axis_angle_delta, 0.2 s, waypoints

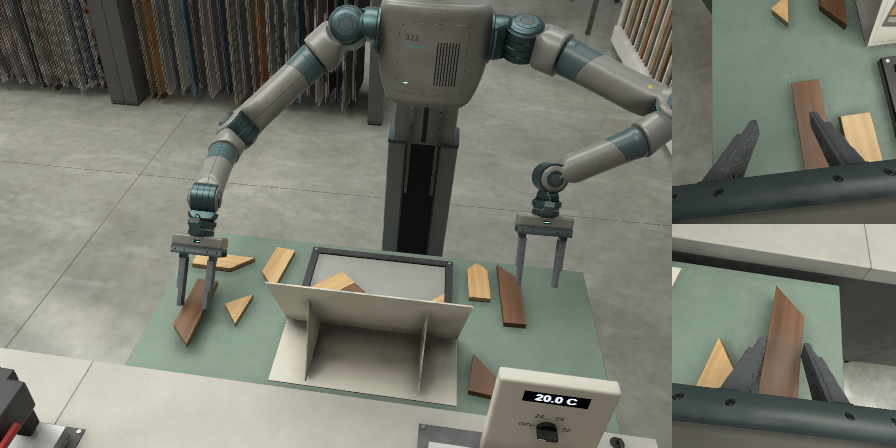R 758 -515 892, 62 0 -79, -1 -100 0, 54. L 567 317 922, 47 1 -88, 4 -100 0, 76. Base. Camera 1748 7 1953, -78 -13 -61, -17 99 0

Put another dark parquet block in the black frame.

right position: -5.7 3.7 2.3; rotation: 0.00 0.01 1.00 4.5; gripper: 4.8
left position: 0.0 0.0 0.0
base: 0.0 0.0 0.0
